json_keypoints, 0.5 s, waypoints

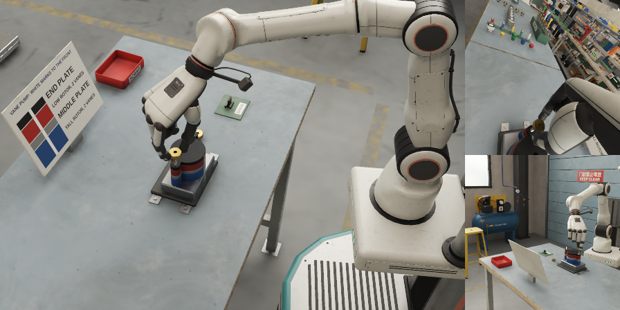R 639 79 157, 0 0 -100, 77 64 0, 11, tips 21 44 176, 22 89 178, 10 64 89, -15 61 79, -31 59 72. Base. Camera 479 975 1097, 2 -69 -72, -100 -7 4
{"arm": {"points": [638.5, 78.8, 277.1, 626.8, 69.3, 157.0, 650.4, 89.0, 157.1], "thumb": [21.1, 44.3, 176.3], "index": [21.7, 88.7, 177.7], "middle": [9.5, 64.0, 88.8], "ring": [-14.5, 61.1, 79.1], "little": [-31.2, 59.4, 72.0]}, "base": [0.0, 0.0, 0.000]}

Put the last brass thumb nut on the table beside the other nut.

{"arm": {"points": [564.2, -85.8, 283.4, 555.6, -90.2, 163.3, 572.7, -79.9, 163.4], "thumb": [22.6, 54.4, 173.9], "index": [23.3, 77.6, 174.7], "middle": [9.4, 63.4, 88.7], "ring": [-14.9, 61.6, 78.7], "little": [-30.5, 59.3, 71.9]}, "base": [0.2, 0.0, 0.000]}
